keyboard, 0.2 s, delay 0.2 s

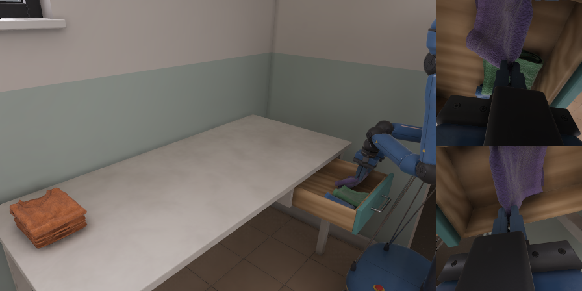R 752 721 1395, -9 99 9, -73 -13 67, 9. L 677 723 1316, -10 99 10, 73 14 -67, 7. Base. Camera 1484, 1 40 92, 100 -2 0

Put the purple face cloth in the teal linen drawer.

R> s1 x3 L> x3
